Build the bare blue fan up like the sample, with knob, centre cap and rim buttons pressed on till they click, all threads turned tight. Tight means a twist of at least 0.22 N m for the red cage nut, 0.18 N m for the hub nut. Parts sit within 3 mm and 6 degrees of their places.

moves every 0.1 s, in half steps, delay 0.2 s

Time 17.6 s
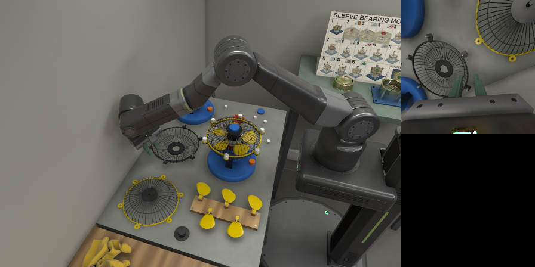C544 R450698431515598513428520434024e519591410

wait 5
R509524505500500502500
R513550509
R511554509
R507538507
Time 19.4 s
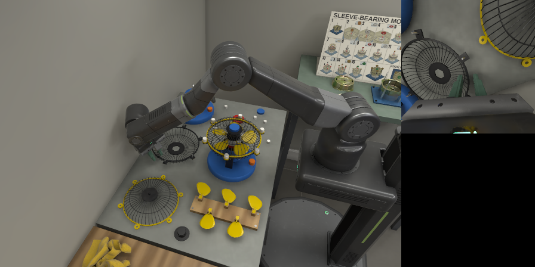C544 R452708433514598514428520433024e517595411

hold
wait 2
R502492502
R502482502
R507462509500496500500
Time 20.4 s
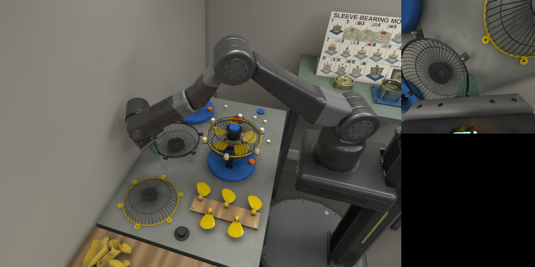C544 R453702435514598514430519431003e519590412

R544414556502472498500
R544416554502472498500
R544414556500472500500
R542414554500472500500
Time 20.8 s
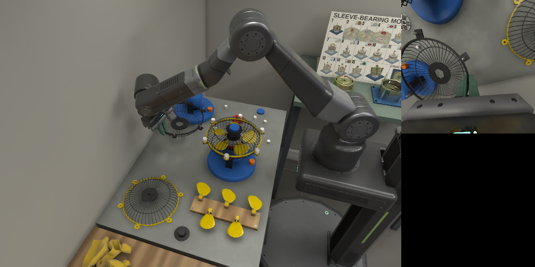C544 R462682447510598517447520417003e533572418

R542414554500472498500
R544416554502472498500
R544416556502472500500
R547420559502470500500
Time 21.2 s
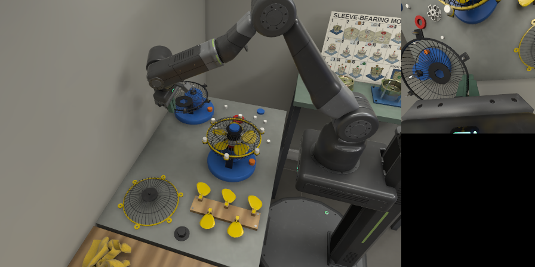C544 R471664458507598518466519408003e546560423

R549430563502470500500
R556450570502470498500
R560472574500470498500
R554510567500470500500
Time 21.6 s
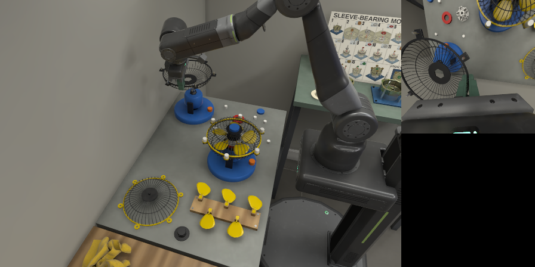C544 R480650469503598519484520403003e555553426

R542544554502468500500
R526572531502470500500
R512584515502474500500
R505570506502484500500
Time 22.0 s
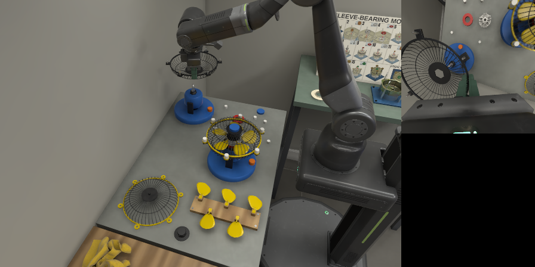C544 R491653484498598519510519402003e561551433

R502544504502492500500
R502518502
hold
hold
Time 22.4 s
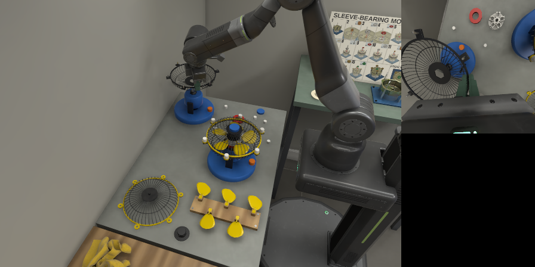C544 R492666486496598519520520404003e557554435

hold
hold
hold
R500498498
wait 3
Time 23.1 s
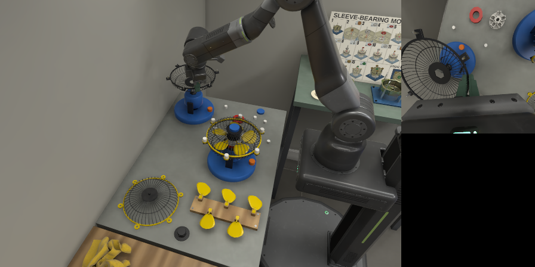C544 R492667486496598519520520404003e556554435

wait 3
R502520500500500502500
R504542500
R504550500500498502500
R502544500
R502532500
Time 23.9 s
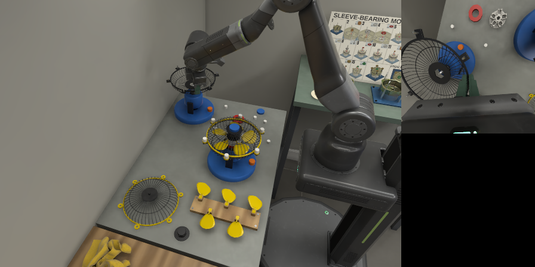C544 R492673486496598519520520404003e553556436

R502520500
R502508500
hold
hold
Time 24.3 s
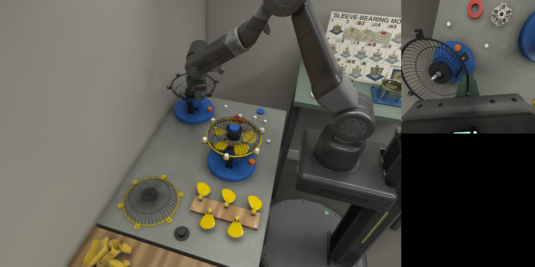C544 R492679486495598519521520404003e551558437

R502504498
R502512498
hold
R502502500
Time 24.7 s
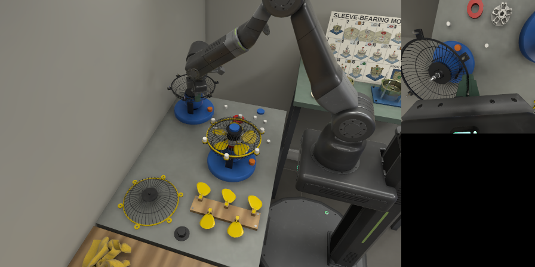C544 R492680486495598519521520404003e550559437

hold
hold
R502498500500500500520
hold
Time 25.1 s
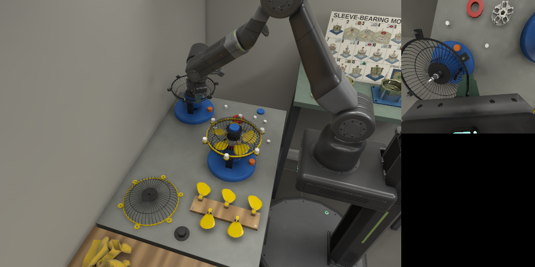C544 R492681486495598519521520404003e550559438

hold
hold
hold
hold
hold
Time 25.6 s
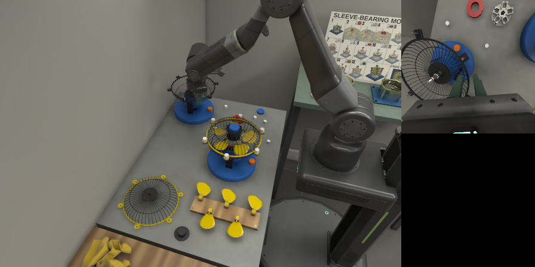C544 R492681486495598519521520404023e550559438

hold
R502474498500500500540
R504450500500500500540
R516446502498496500540
R537462504496494498536
R565480509494488499500
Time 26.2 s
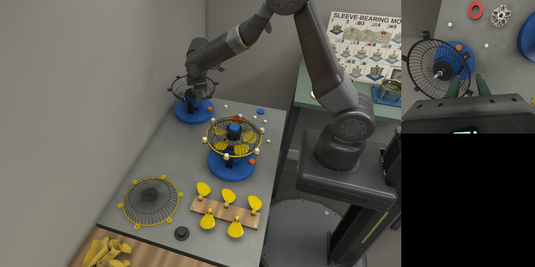C544 R492675486495598519521520404047e553557437

R588494512494482499500
R602508515492478497500
R604518513491476495500
R598536513491476495500
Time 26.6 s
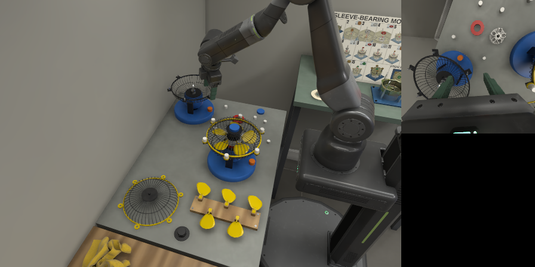C544 R510672488494599513534514407072e565550438

R588554512491474495500
R576574510491474493500
R561586505491476493500
R551590504491480493500
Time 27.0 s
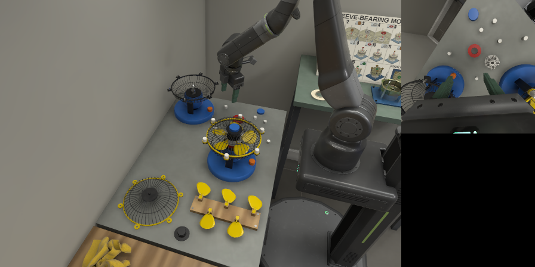C544 R527681491496600506549508413072e568550442

R543586503493482495500
R528566503498488496500
R514544500500494498500
R506522497500498500500
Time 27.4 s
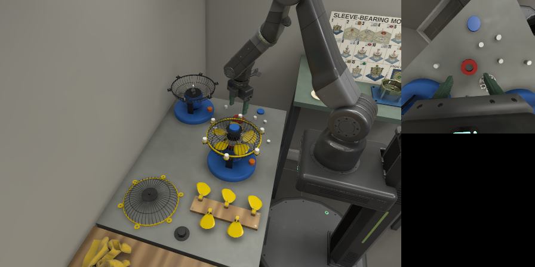C544 R537701492500600500562500421072e559560455

R502506498
hold
hold
hold
hold
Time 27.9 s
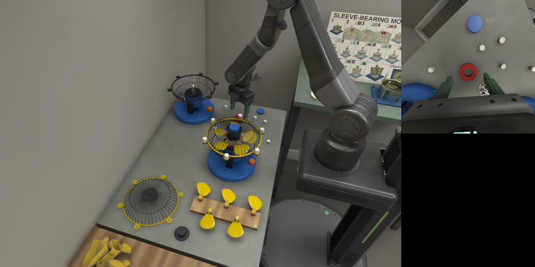C544 R538704492500600500563500422072e557562457

hold
R502522498
R502544498
R500548498
R500534500
R502516500
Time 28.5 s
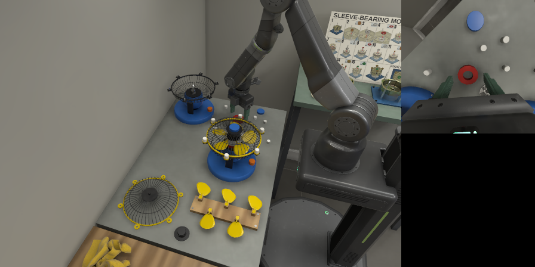C544 R538711492500600500563500422072e553567460

R502504498
hold
hold
R500498500500500500460
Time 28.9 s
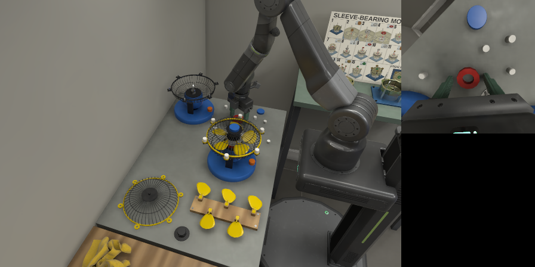C544 R538713492500600500563500422072e552568461

R500498500500500500460
R502498500500500500460
R502498498500500500460
R502498498500500500490
R500500498500500500490
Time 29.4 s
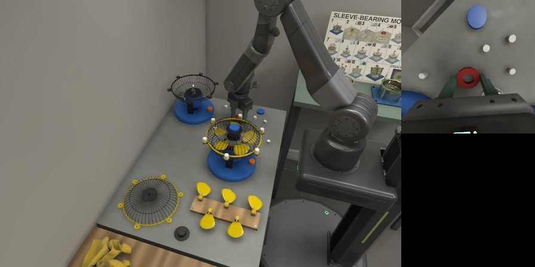C544 R538713492500600500563500422053e552568461

R500500500500500500490
hold
R502498498
hold
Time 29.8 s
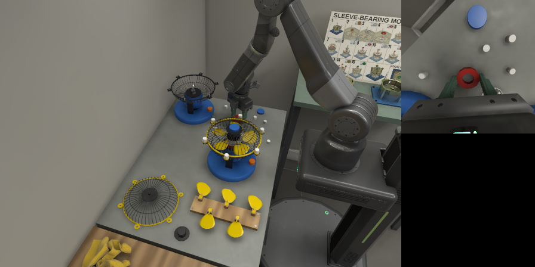C544 R538713492500600500563499422053e551568461

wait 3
R502492500
R500478500502498502500
R492448501502484502500
R482418504500466500500
R469396507500444498500
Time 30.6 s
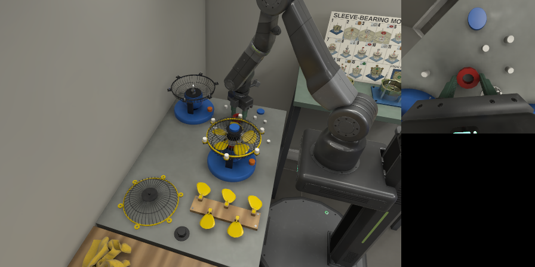C544 R537710492500600500564501423053e553567460

R459384513500428500500
R453380513500420500500
R451384515500420500500
R447402516500424500500
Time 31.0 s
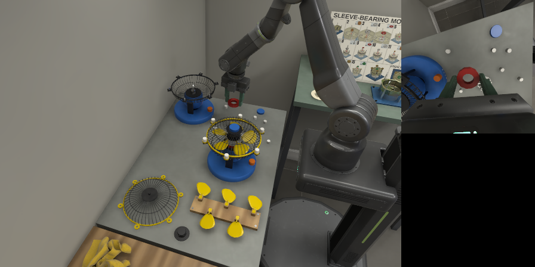C544 R530688495500600500591500458053e562556452

R443424516500430500500
R434458519500438500500
R422484525500442500500
R405498531500436500500
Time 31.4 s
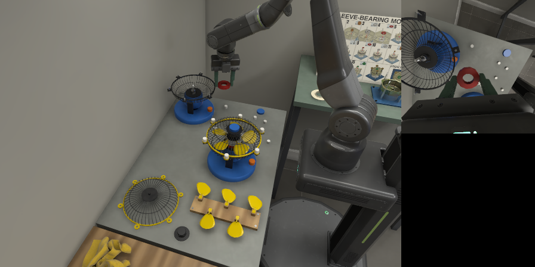C544 R516668499500600500599500516053e566552446

R391500534500430500500
R397502531500434500500
R416504525500444502500
R449512516500464502500
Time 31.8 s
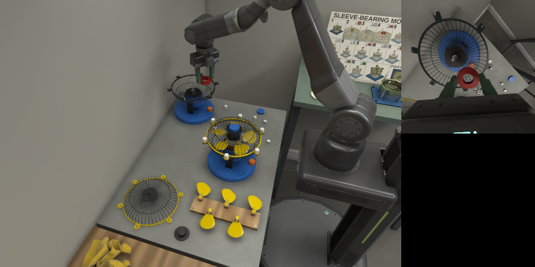C544 R494668506501600500580499560053e552562452

R475520507500482502500
R492514501
hold
R502498498
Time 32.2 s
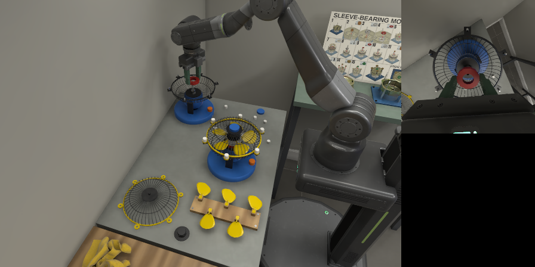C544 R487672509500600500568500573053e547568454

hold
hold
R502498500
hold
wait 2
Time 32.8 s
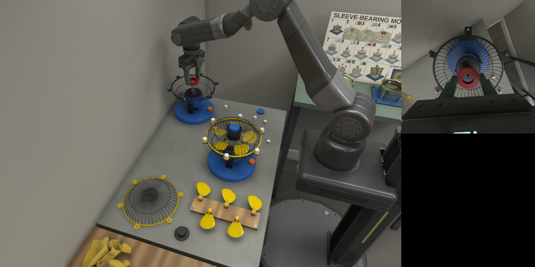C544 R487672509500600500568500573053e547568454

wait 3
R502522498502498500500
R502544498
R502550498
R502542498
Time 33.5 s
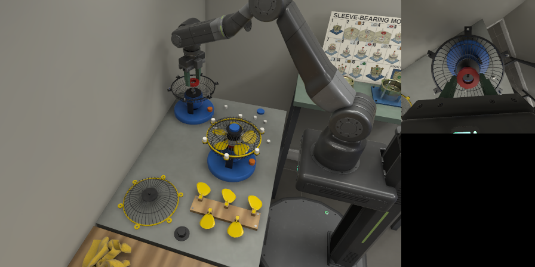C544 R487675509500600500568500574053e546568454

R502526498
R502514498
R502506498
R502506498
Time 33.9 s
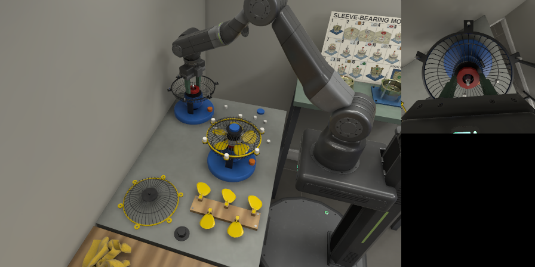C544 R487683508500600500568500574053e543572456

hold
hold
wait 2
R502498498500546500500
R502500498500594500500
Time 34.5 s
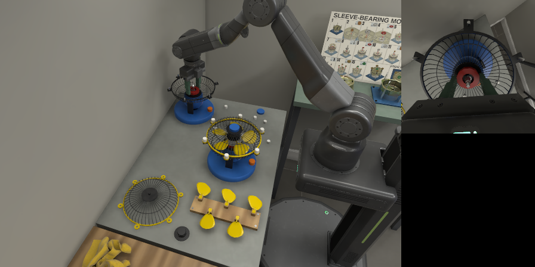C544 R487684509500600500568500574053e543573456

R502500498500614500500
R502500498502614500500
R502500498502614502500
R502500498500614502500
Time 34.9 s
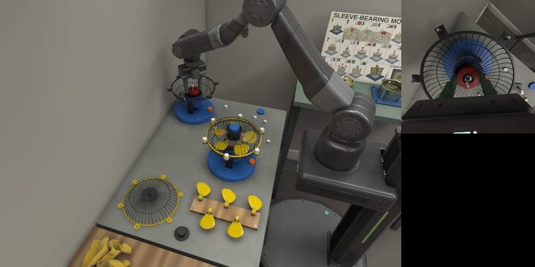C544 R487684508500600500598500518053e543573456

R502500498500614502500
R502500498500614502500
R504500498500614502500
R504500498502614502500
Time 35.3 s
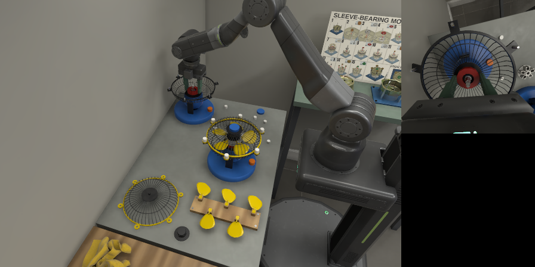C544 R487684508501600501585500448053e543573456

R504500498502614502500
R504500498502614502500
R504498498502614502500
R504498498502614502500
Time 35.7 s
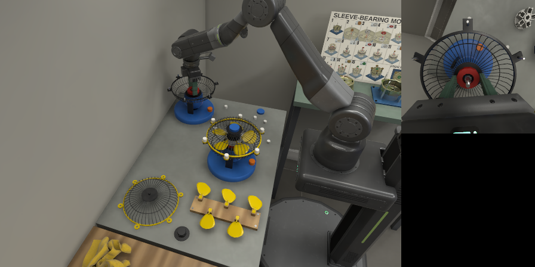C544 R487684509501600500518500402053e543573456

R504498498502614500500
R504498498502614500500
R504498496502614500500
R504498496500614500500
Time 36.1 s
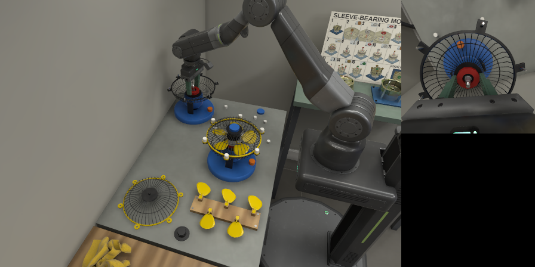C544 R487684509500600500439500421053e543573456

R504498496500614500500
R504498496500614500500
R504498496500614500500
R502498496500614502500
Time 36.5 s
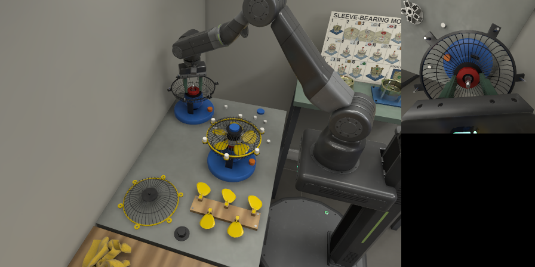C544 R487684509500600501400500502053e543573456

R502498496500614502500
R502498496500614502500
R502498496500614502500
R502498498500614502500
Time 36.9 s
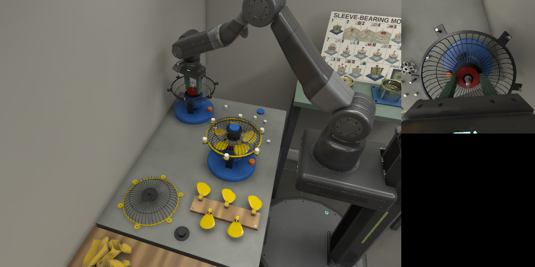C544 R487684509501600501435500576053e543573456

R502498498502614502500
R502498498502606502500
R502498498502566502500
R502498498502524502500
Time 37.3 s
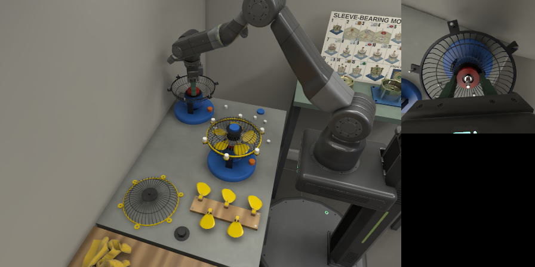C544 R487684509501600500512500599053e543573456

R502498498502504500500
hold
hold
R502498498502500500511
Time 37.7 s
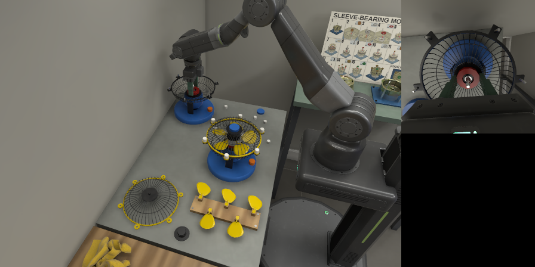C544 R487684509500600500532500595053e543573456

hold
hold
hold
hold
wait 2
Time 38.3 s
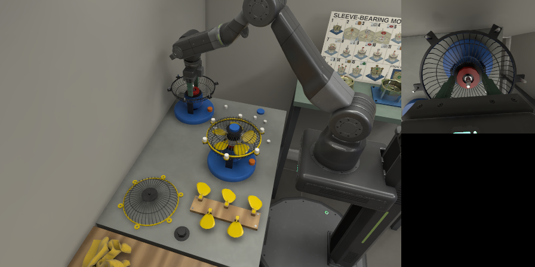C544 R487684508500600501532500595064e543573456

hold
R502498498500454500500
R502498498500406498500
R502498500500388498500
R500500500500388498500
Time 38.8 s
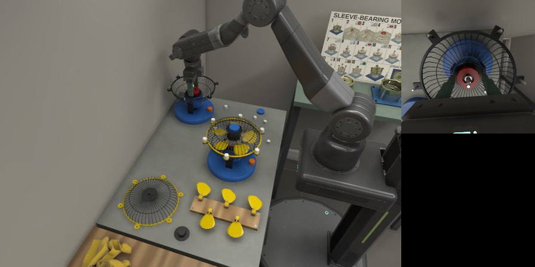C544 R487684508500600501520499598064e543573456

R502500498500386500500
R502498498500386500500
R502496498500386500500
R500498500500386498500
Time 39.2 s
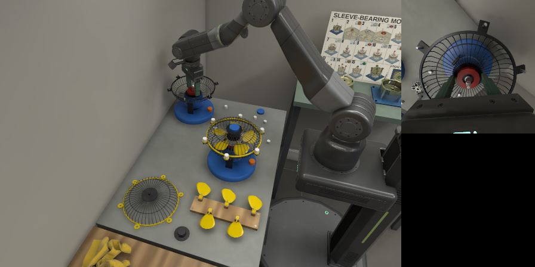C544 R487684508500600501433499574064e543573456

R502498500500386498500
R502500498500386498500
R502498498500386500500
R502498498500386500500
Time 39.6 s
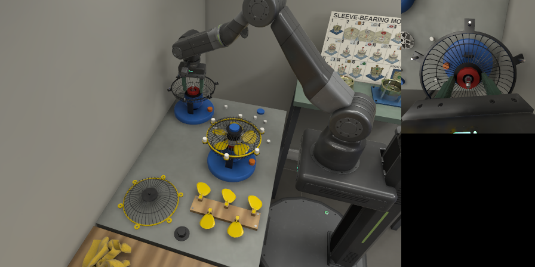C544 R487684509500600501401500510064e543573456

R502498500500386498500
R502498498500386498500
R500498498500386498500
R502498498500386500500
